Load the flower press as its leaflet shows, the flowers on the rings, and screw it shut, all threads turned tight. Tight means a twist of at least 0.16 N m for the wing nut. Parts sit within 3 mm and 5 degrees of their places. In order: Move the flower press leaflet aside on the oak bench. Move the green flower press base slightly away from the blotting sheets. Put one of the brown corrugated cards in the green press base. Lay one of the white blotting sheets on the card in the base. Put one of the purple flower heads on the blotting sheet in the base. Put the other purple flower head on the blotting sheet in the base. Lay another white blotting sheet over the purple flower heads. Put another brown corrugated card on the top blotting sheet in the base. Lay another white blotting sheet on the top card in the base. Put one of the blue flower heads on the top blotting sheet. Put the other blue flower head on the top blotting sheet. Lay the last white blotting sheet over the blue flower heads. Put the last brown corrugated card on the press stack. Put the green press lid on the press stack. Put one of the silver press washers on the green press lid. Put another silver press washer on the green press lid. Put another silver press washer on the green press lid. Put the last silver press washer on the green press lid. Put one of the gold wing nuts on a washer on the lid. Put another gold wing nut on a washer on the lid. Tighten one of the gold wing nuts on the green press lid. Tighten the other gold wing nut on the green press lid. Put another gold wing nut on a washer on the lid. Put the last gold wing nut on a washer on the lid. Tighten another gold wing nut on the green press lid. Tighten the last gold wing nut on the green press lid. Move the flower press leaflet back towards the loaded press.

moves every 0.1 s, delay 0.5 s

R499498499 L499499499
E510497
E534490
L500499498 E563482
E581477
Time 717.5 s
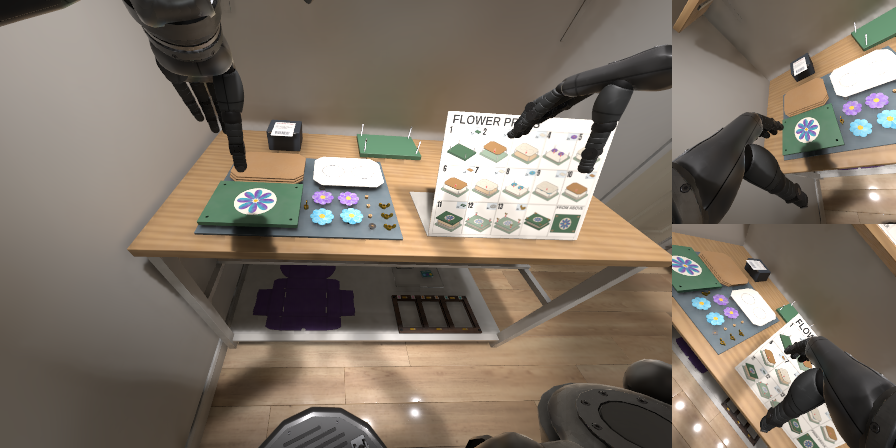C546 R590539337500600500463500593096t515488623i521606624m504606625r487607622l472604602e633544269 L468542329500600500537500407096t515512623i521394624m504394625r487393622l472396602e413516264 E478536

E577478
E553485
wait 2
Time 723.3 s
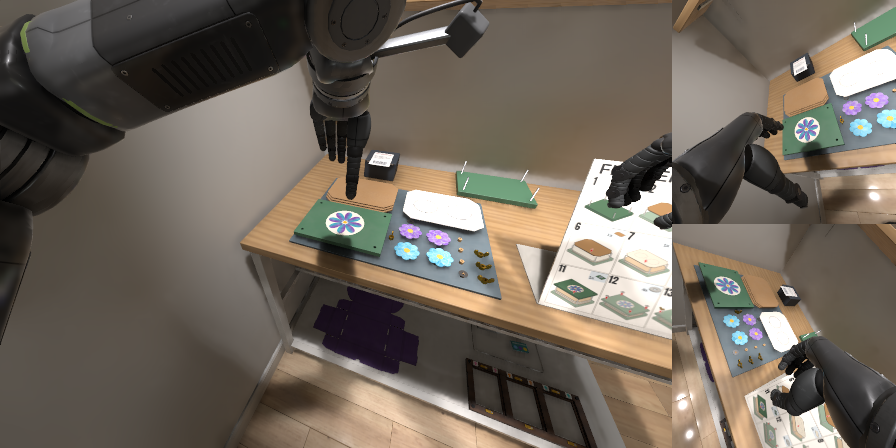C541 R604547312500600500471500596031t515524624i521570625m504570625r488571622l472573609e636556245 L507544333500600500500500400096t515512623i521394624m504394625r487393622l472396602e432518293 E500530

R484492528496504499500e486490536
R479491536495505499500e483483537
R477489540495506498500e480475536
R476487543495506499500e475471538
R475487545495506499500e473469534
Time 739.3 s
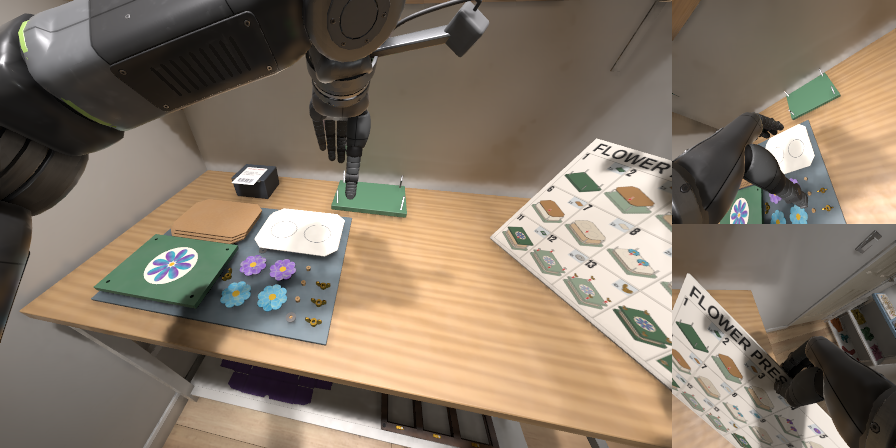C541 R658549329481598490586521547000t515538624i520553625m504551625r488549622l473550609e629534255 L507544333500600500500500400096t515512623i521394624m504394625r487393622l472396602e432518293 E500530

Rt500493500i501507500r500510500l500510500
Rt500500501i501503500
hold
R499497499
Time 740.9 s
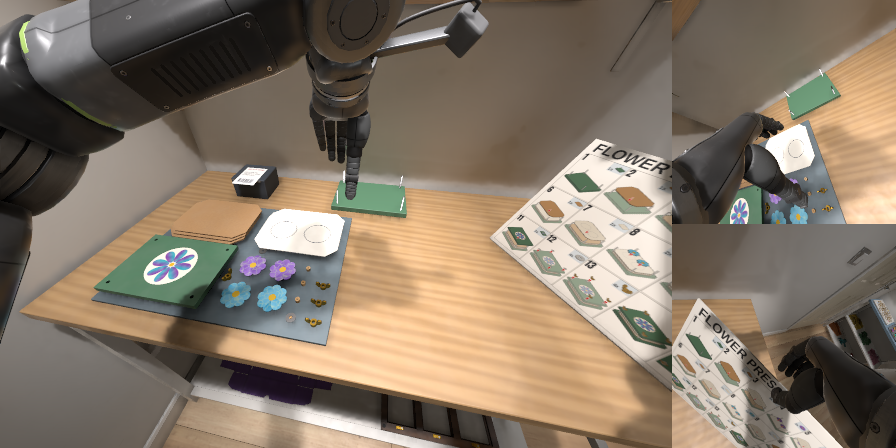C541 R657537331482598490584520550026t515526624i521568625m504567625r488568622l473570609e623526260 L507544333500600500500500400096t515512623i521394624m504394625r487393622l472396602e432518293 E500530

R439499509503481499500e497500506
R439499509504481499500e496499507
R439499509503481499500
R438498509503482498500
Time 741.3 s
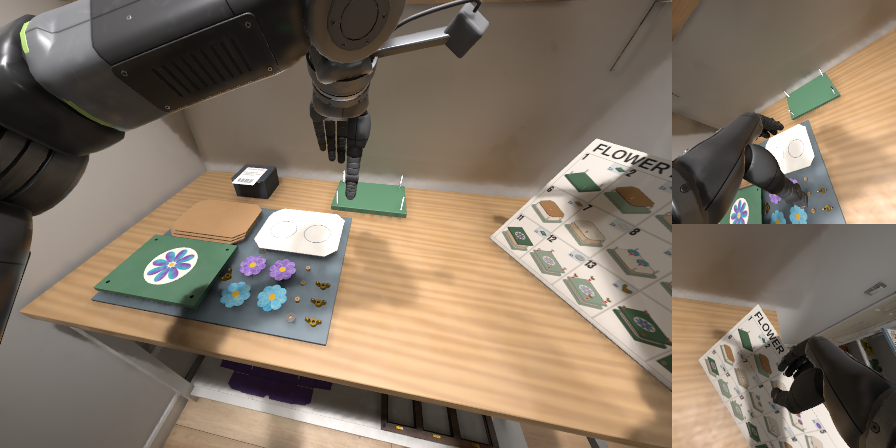C541 R636535334488599490571515568026t515526624i521568625m504567625r488568622l473570609e625528257 L507544333500600500500500400096t515512623i521394624m504394625r487393622l472396602e431518293 E500530

R439499509503482498500
R438499509504481499500e488494515
R438499509503481499500e486494516
R440498508503482499500e484493517
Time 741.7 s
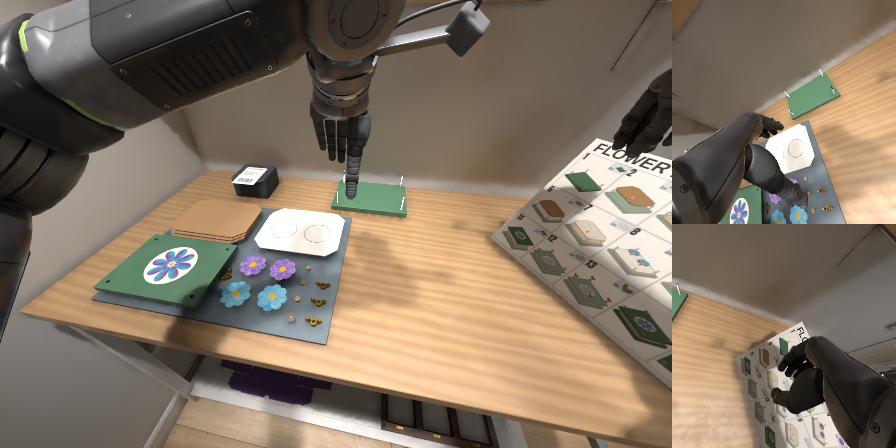C541 R613535338492599492552511585026t515526624i521568625m504567625r488568621l473570609e625528259 L507544333500600500500500400096t515512623i521394624m504394625r487393622l472396602e432518293 E500530

R444499508503483499500e483494518
R452498507503485499500
R464498505503489499500
R476499502502493499500
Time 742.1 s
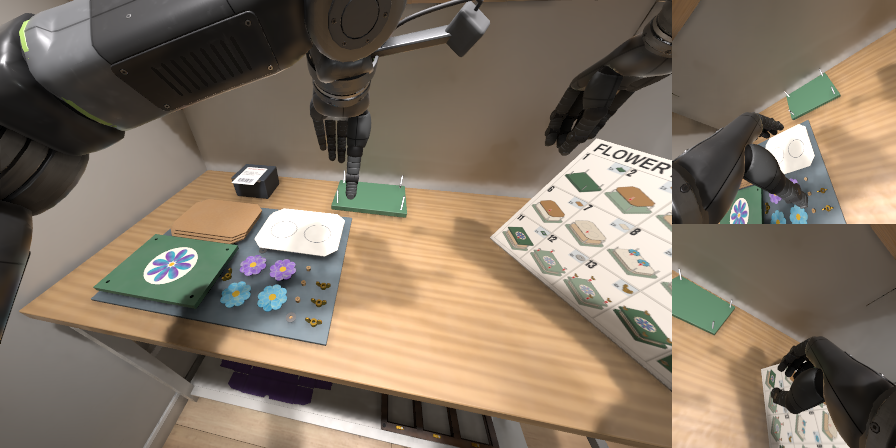C541 R589535342497600495529506595026t515526624i521568625m504567625r488568621l473570609e621526264 L507544333500600500500500400096t515512623i521394624m504394625r487393622l472396602e432518293 E500530

R487499500501496500500
hold
hold
R499499499
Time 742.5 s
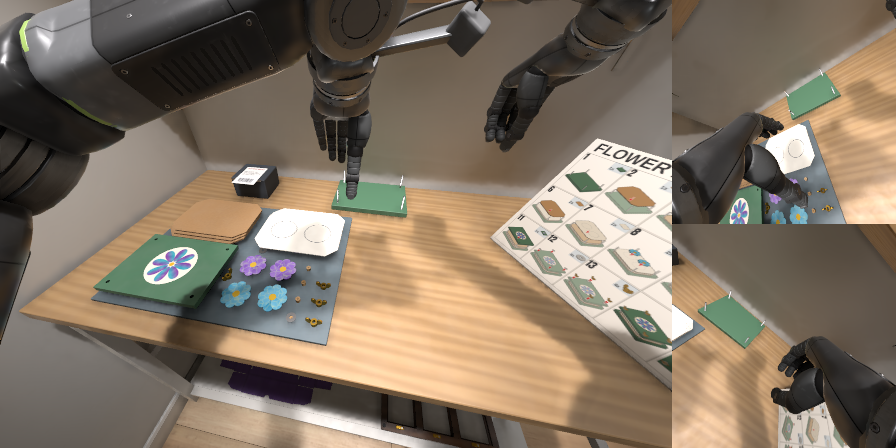C541 R568535346500600498506502600026t515526624i521568625m504567625r488568622l473570609e614523271 L507544333500600500500500400096t515512623i521394624m504394625r487393622l472396602e432518293 E500530

hold
hold
R499502500e499510507 L499502499e502511506
R498511501e497532520 L499511501e506533517
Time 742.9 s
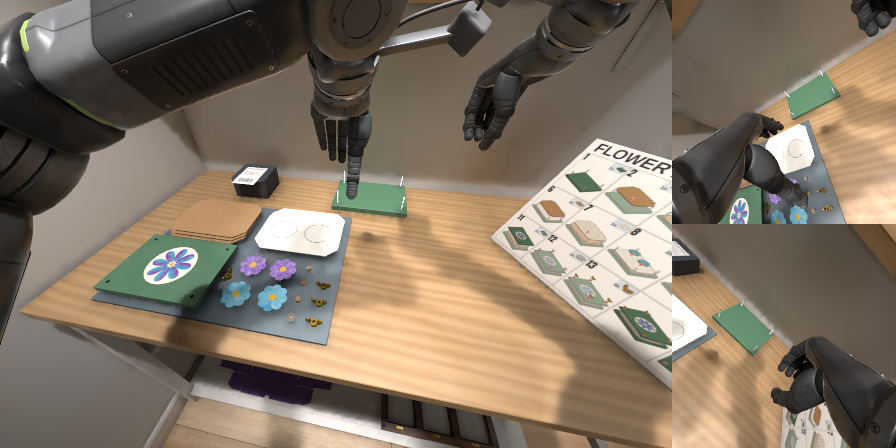C541 R562535347500600500499500600026t515526624i521568625m504567625r488568621l473570609e612523273 L507544333500600500500500400096t515512623i521394624m504394625r487393622l472396602e432518293 E500530

R499522503499500500500e495553531 L499522502499500500500e510554526
R499528503e492563535 L499528503e514564528
R500524501e490559533 L499525501e516560526
R499516496e489549529 L499517496e512542518
R499504493501500499500e486535524 L499505493501500500500
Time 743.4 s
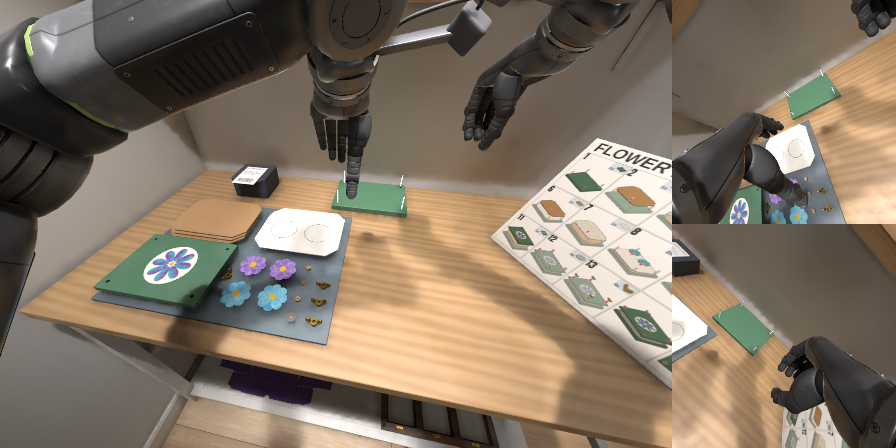C541 R562535347500600500499500600026t515526624i521568625m504567625r488568622l473570609e612523274 L507544333500600500500500400096t515512623i521394624m504394625r487393622l472396602e432518294 E500530

R498496493e488517515 L499497493
Re494507506 L499495495
R499500498
hold
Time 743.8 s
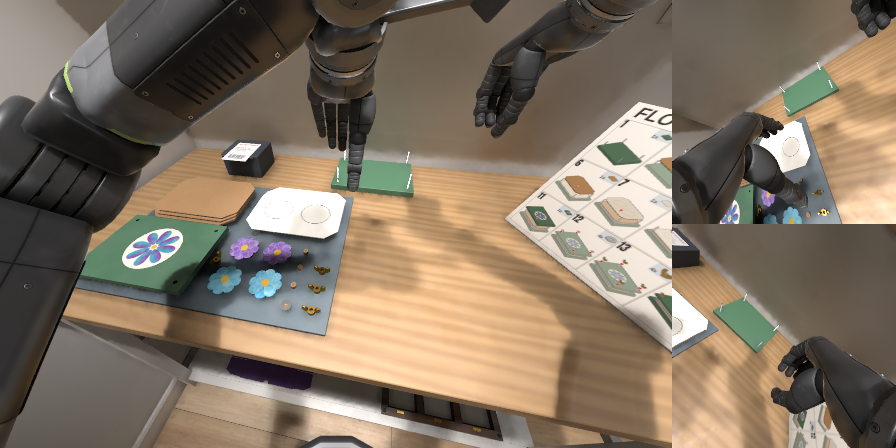C545 R562533340500600499499501600026t515526624i521568625m504567625r488568621l473570609e610532277 L507541325500600499500499400096t515512623i521394624m504394625r487393622l472396602e437527295 E500530

hold
B501501498
B506504487
B515510470
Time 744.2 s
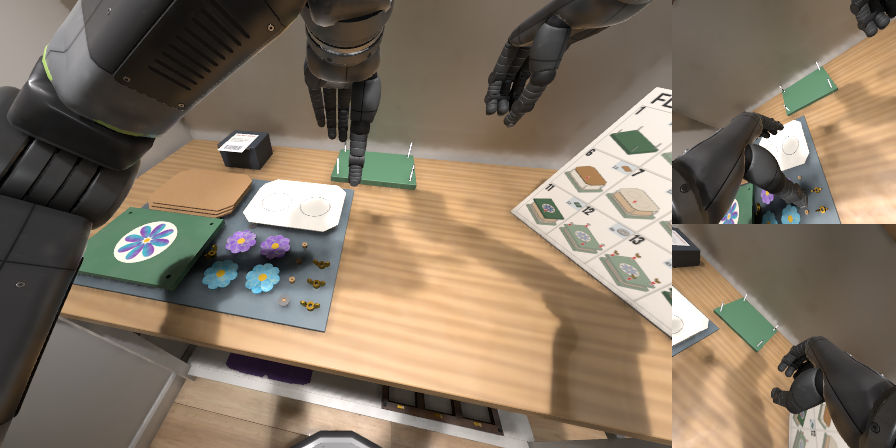C545 R562530336500600500499500600026t515526624i521568625m504567625r488568621l473570609e606539282 L507539322500600500500500400096t515512623i521394624m504394625r487393622l472396602e438528295 E500530

B523515455
B526517450
B522514457
B513509474
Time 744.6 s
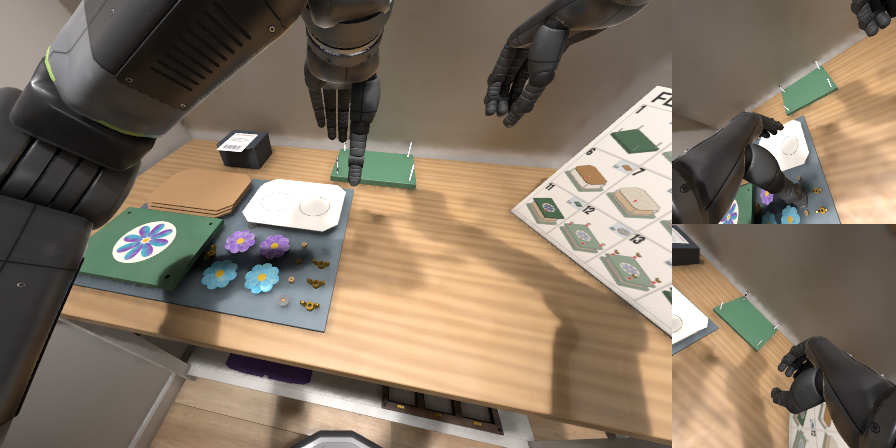C545 R562531337500600500499500600026t515526624i521568625m504567625r488568621l473570609e606539282 L507539323500600500500500400096t515512623i521394624m504394625r487393622l472396602e438529295 E500530

hold
hold
hold
hold
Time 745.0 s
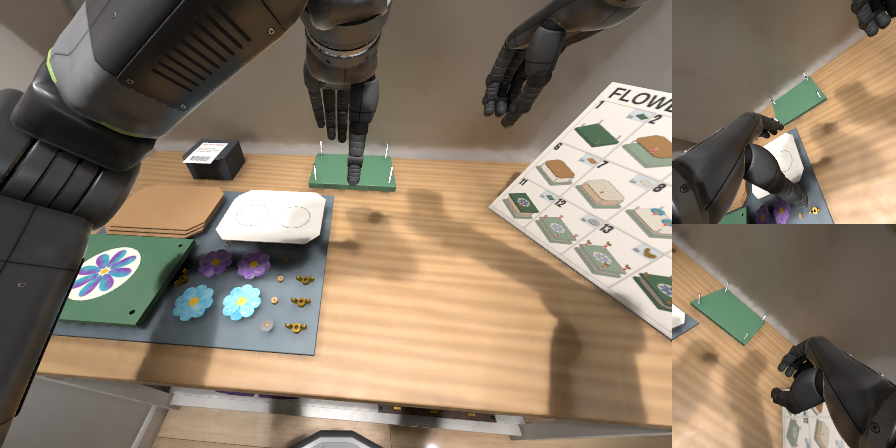C545 R562531337501600499499501600026t515526624i521568625m504567625r488568621l473570609e605539282 L507539323500600499500499400096t515512623i521394624m504394625r487393622l472396602e437529293 E500530

hold
L498500501
hold
hold
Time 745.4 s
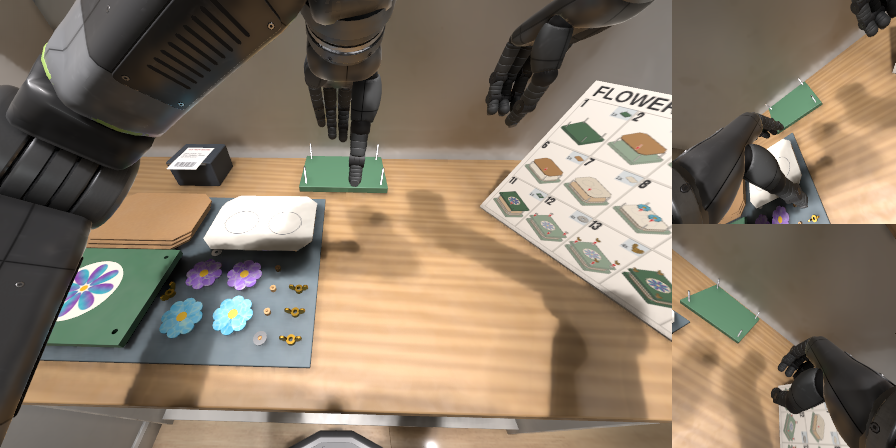C545 R562530336500600500499500600026t515526624i521568625m504567625r488568621l473570609e606539282 L507538322500600500500500400096t515512623i521394624m504394625r487393622l472396602e438528295 E500530

hold
hold
hold
Lm500502500
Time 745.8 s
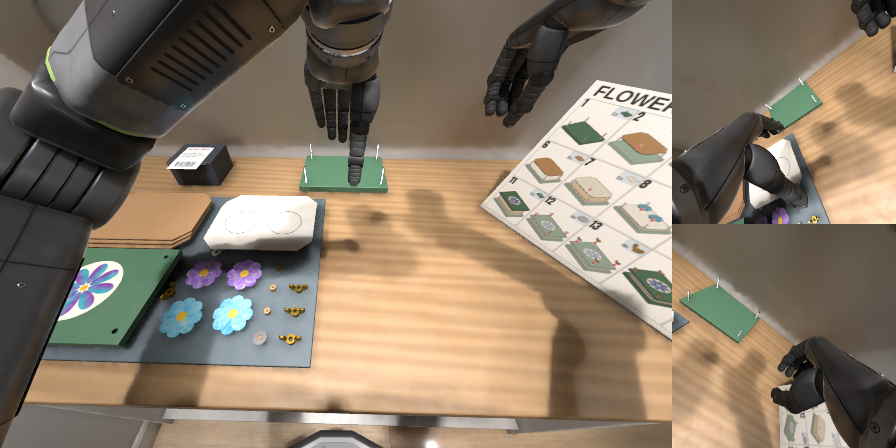C545 R562531337500600500499500600026t515526624i521568625m504567625r488568621l473570609e606539282 L507539323500600499500499400096t515512623i521394624m504394625r487393622l472396602e438529295 E500530

Li498500500m500519499r500511501l500502501
Li496500500m500544485r500542494l502524507
Li495500500m501554462r502563467l506554496
Lm502539457r503549448l507560468
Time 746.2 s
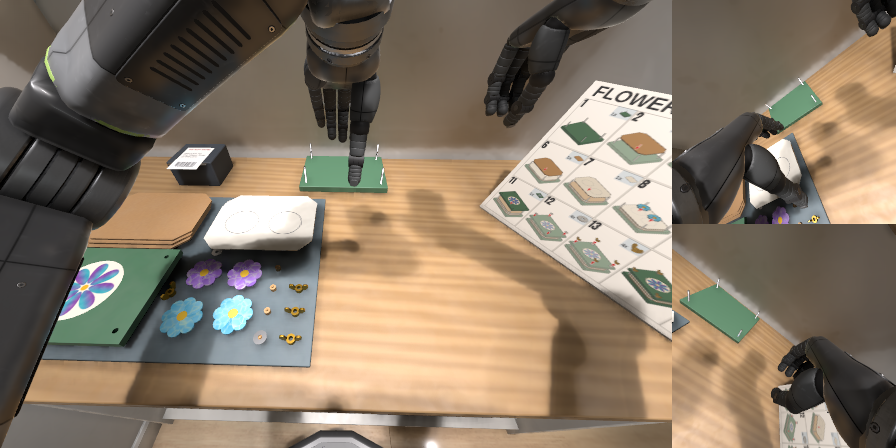C545 R562531337500600500499500600026t515526624i521568625m504567625r488568621l473570609e606539282 L507539323500600500500500400096t515512623i521394624m504394625r487393622l472396602e438529295 E500530

Li498500500m502516471l504536455
Lm501503489l501509466
Lm500501494l500499488
Lm500500495r500499495l501500495
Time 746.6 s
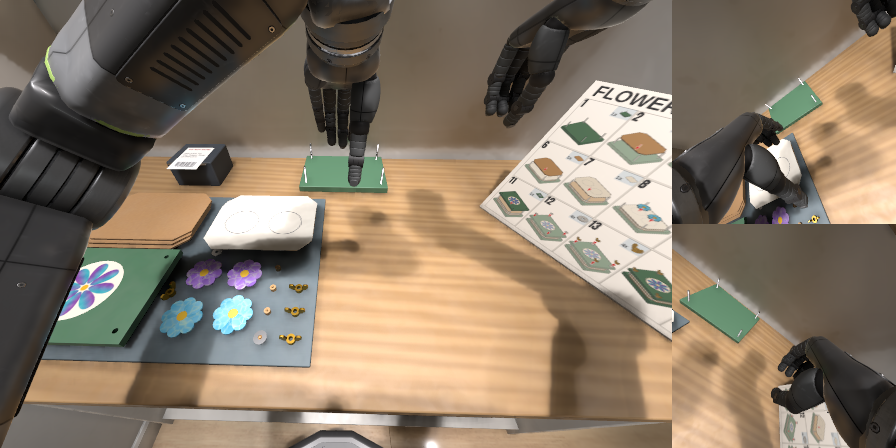C545 R562531337500600500499500600026t515526624i521568625m504567625r488568621l473570609e606539282 L507539323500600500500500400085t515512623i518395624m504430616r487425619l473413608e438529295 E500530

Rt500498500i500502501 Ll501499497
Rt500490502i499512503m501491494r500494497l500499500 Ll500499497
Rt500476502i497526502m501479475r501481484l503485494
Rt500468499i495531498m502479461r502473464l507471477
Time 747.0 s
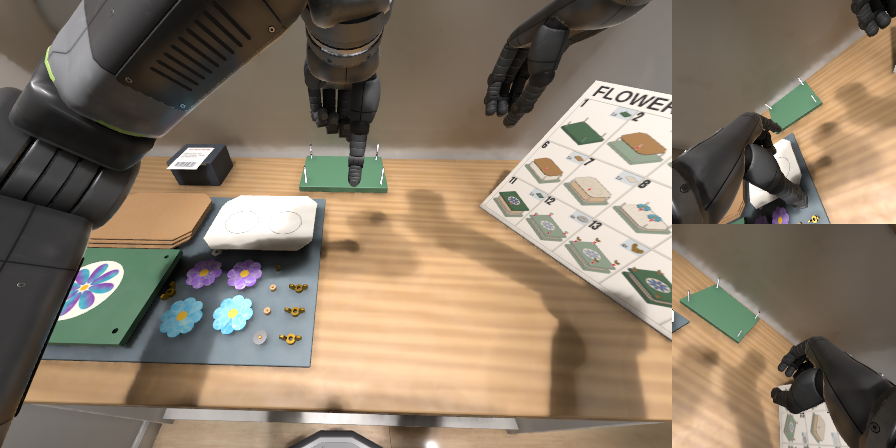C545 R562531337500600500499500600026t515526624i521568625m504567625r488568621l473570609e606539282 L507539323500600500500500400072t515512623i515395624m506456579r490461571l478462564e438529295 E500530

Rt500473496i496523495m501489465r502480456l506473459
Rm501498481r501494469l503488461
Rm501500489r501500486l500499479
Rm500499494r500499495l500501491
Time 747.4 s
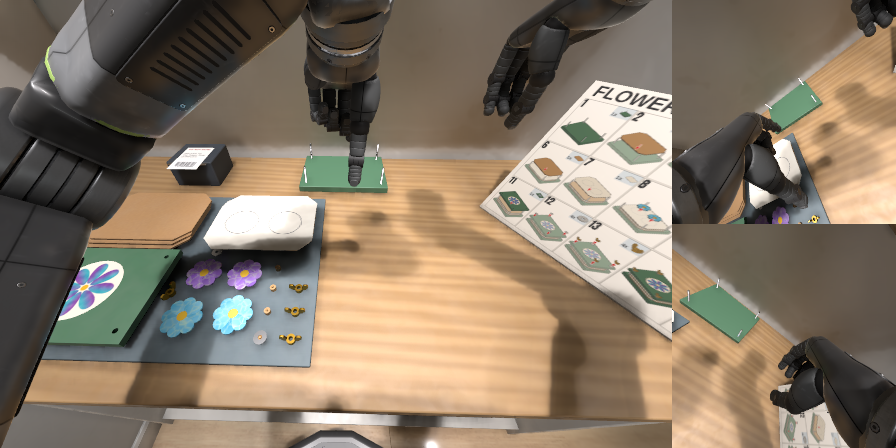C545 R562531337500600500499500600034t515520626i520577628m505560620r488563619l473568609e606539282 L507539323500600500500500400072t515512623i515394624m506456574r490460566l479461560e438529295 E500530

Rm500500496r500500495
Rr500501496
hold
hold
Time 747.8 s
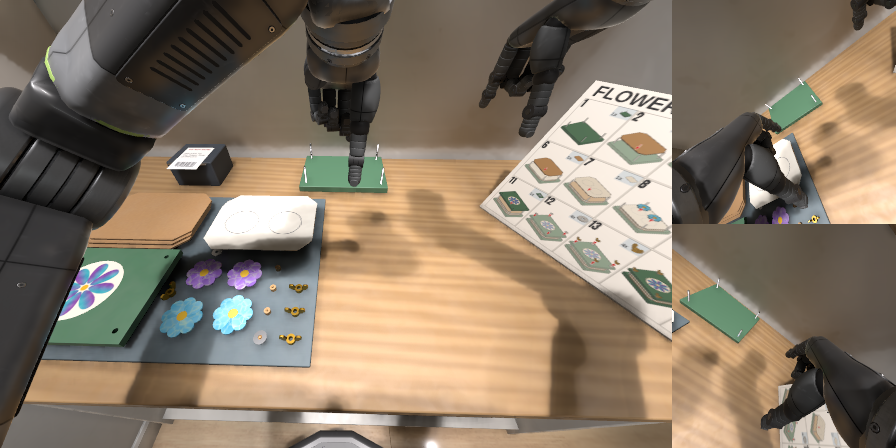C545 R562531337500600500499500600068t515489623i516601625m506544580r490540572l479538565e606539282 L507539323500600500500500400072t515512623i515394624m506456574r490460566l478461560e438529295 E500530

hold
R497501503t500511502i499496500 L496501504t500495501i500504501e494496498
R495505508t500517502i499490500e500499500 L493504510t500490502i500510502e488494496
R492510516t500516501i500491499e501496498 L488508520t500488501i500512501e482493495
R490514522500500501500t500512500i500494499e501495498 L485512528500500499500t500488500i500513500e481494494
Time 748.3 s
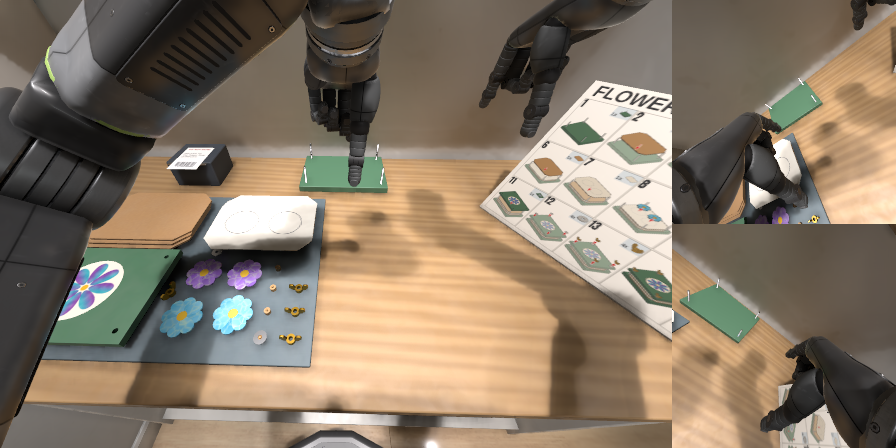C545 R562531337500600500499500600069t515488623i515601625m506544574r490540566l479539560e606539282 L507539323500600500500500400072t515512623i515394624m506456574r490460566l478461560e438529295 E500530

R488519529t500505500e495501504 L482514537t500490500i500511500e479498494
R486522533501501502500i500499500e489507510 L479517542501501498500t500496500i500505500e482507499
R485524536t500505500i500495500m500500499r500500499l500500499 L477518546i500501500e486514502
R485524537t500501500i500499500m500499500r499500500l500501500 L477519547501500498500t500496500i500504500m500500499r500500499l500500499
R485523536501500501500m500499500 L478519545t500499500i500502500m500500501r499500500l501500500
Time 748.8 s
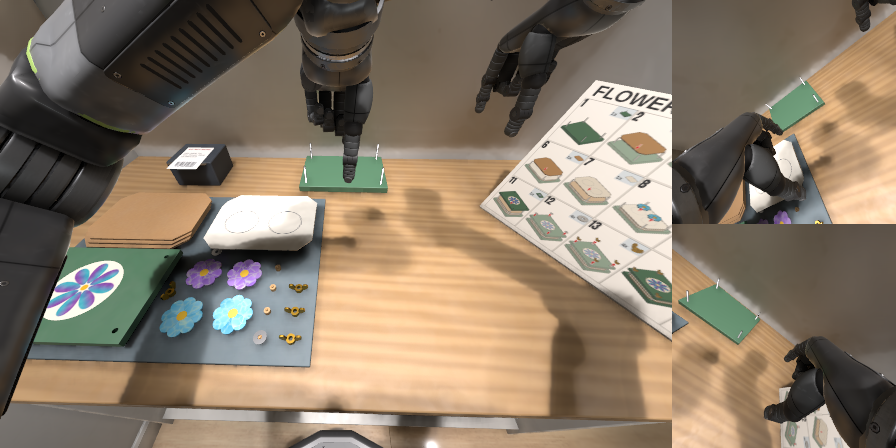C545 R561532339500600500499500600052t515501625i515592627m506544574r490540566l479539560e606538282 L506540325500600500500500400061t515505625i515402626m506456574r490460566l478461560e434527294 E500530

R485524535t500503500i500496500m500500499r500500499l500500499 L477519545501500498500m500500501r500500501
R486524535501500502500t500499500i500499500m500501500r501500500l500499500 L477519546t500497500i500504500m500500499r500500499l500500499
R485524536t500502500i500499500 L477519546t500499500i500499500m500500499r500499500l500501500
R485524536501501501500t500498500i500499500m500500501 L478519545501501499500t500499500i500501500r500499500
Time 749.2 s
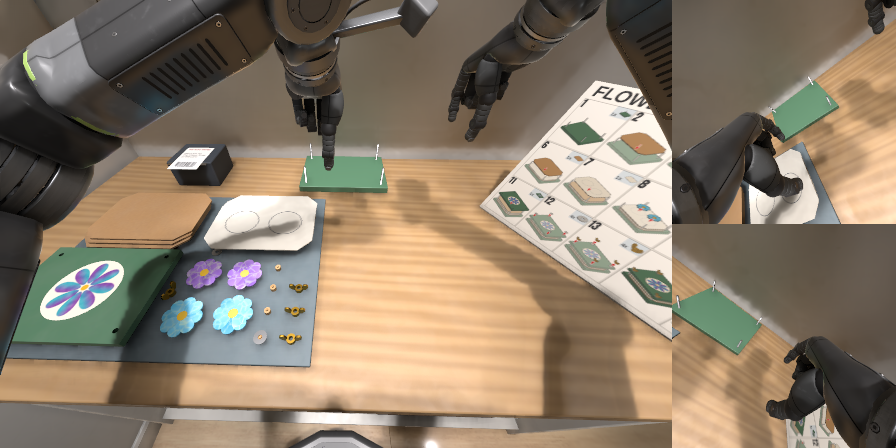C545 R555541353498600500500500600041t515509624i515588625m506544574r490540566l479539560e602539285 L498548343501600500500500400044t515495625i515414625m506456574r490460566l478461560e427528293 E500530

R485524536501501501500i500499500 L478518545501501498500i500497500m500500501r500500501l500500501
R486524535r499500500 L478519545
R486524536502500501500 L479519545
R486526534502500501500 L480521543501500499500
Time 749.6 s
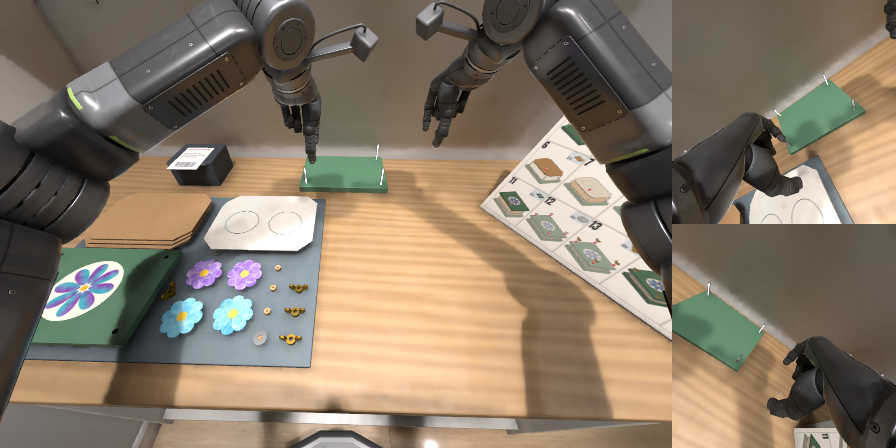C545 R550551367497600500500500600038t515511624i515585626m506544574r490540566l479539559e594543290 L489555361504600500499500400041t515492625i515417625m506456574r490460566l479461559e426535295 E500530

R488529530 L483524539
R491532521501501501500 L487530528502500499500
R494532513 L493531516
R497526505 L496526506
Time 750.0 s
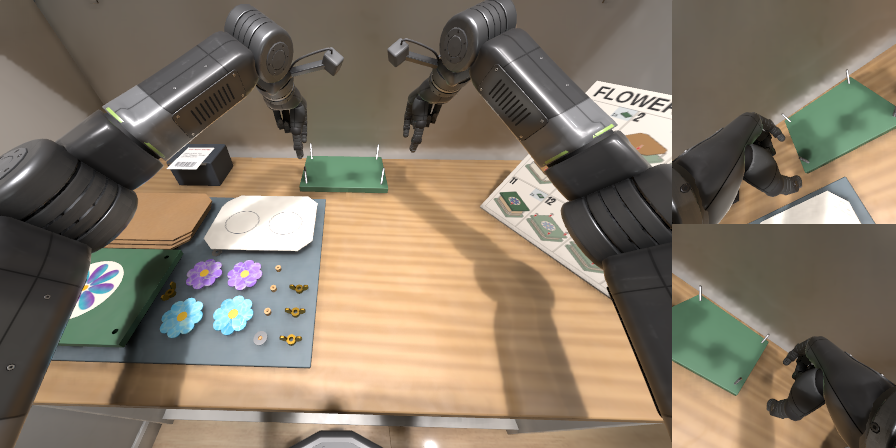C545 R544561382495600500501500600039t515510624i515584626m506544575r490540566l479539560e583545295 L481563380505600500498500400040t515491625i515416626m506456574r490460566l478461560e430540297 E500530

R498518501 L500518501
R500508498 L500509498
R500503498
hold
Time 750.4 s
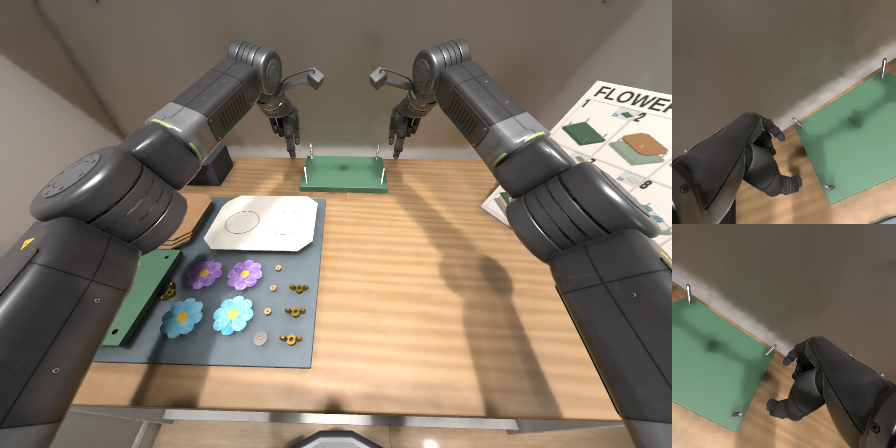C545 R540573394494600500501500600039t515510624i515584626m506544575r490540566l479539560e569547298 L473573395506600500498500400041t515491625i515415625m506456574r490460566l478461560e443543298 E500530

hold
R500499498
L500499498
hold
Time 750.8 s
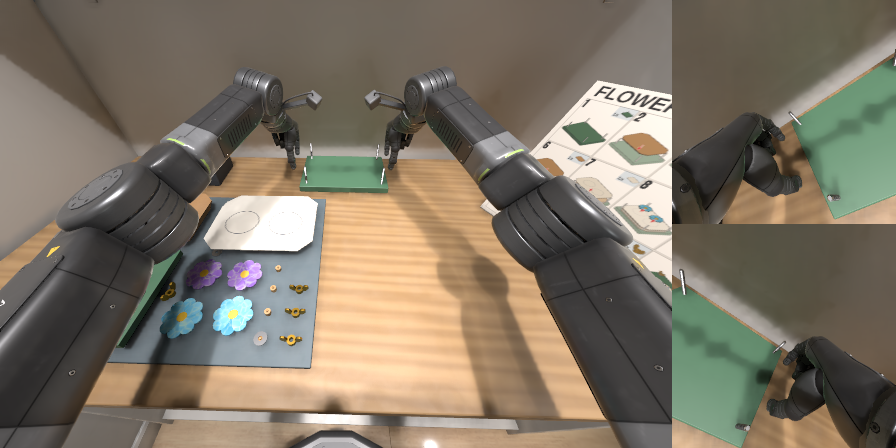C545 R539582396494600501502499600039t515510624i515584626m506544575r490540566l479539560e569552299 L472582398507600501498501400041t515491625i515415626m506456574r490460566l478461560e443547299 E500530

hold
hold
hold
hold
L500498495
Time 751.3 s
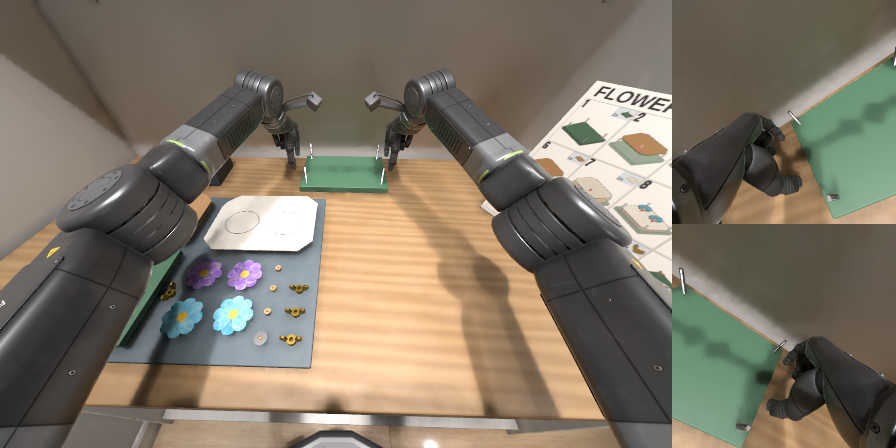C545 R539582396493600501502499600039t515510624i515584626m506544575r490540566l479539560e569552299 L472582398507600501498501400041t515491625i515415625m506456574r490460566l478461560e442548299 E500530

R501498497
L499498495
hold
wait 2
R501504497 L502504498
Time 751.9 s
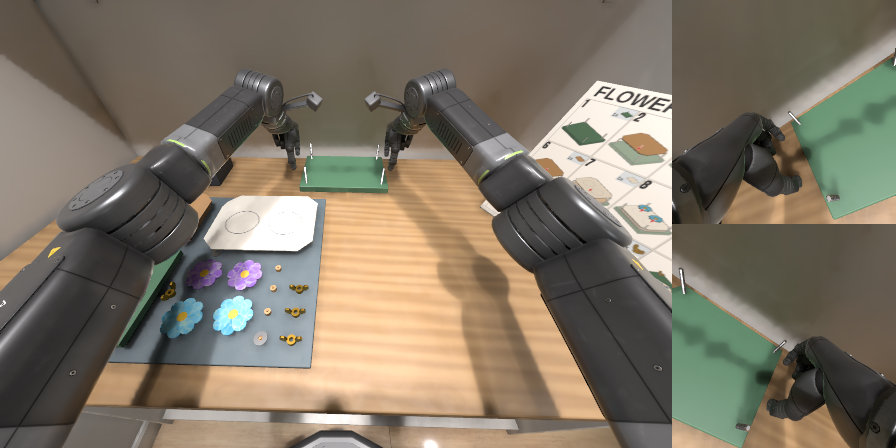C545 R539582396493600501502499600039t515510624i515584626m506544575r490540566l479539560e569552299 L473582398507600501498502400041t515491625i515415626m506456574r490460566l478461560e442548299 E500530

R503510496e506505499 L503510497
R505518496 L504518497
R504520496 L503520497499500500500
R502519497 L502519498
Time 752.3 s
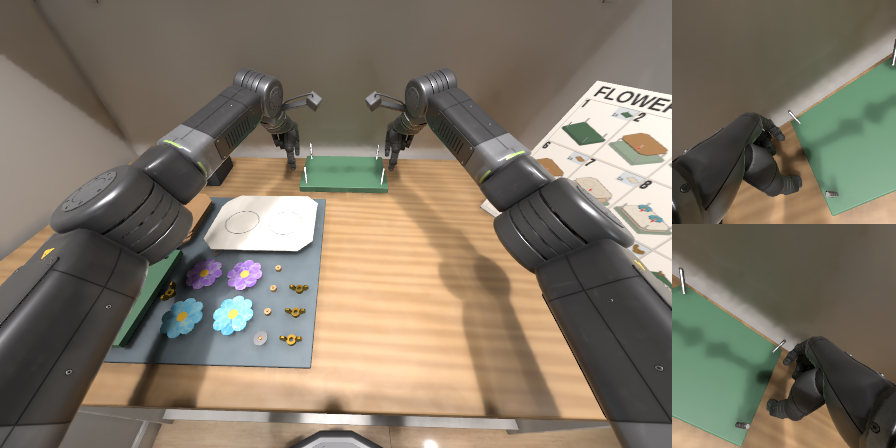C545 R539582396493600501502499600039t515510624i515584626m506544575r490540566l479539560e569552299 L472582397507600501498502400041t515491625i515415626m506456574r490460566l478461560e441548299 E500530

R501514498 L501514498
R500508498 L500507498
L499502497
R500499498
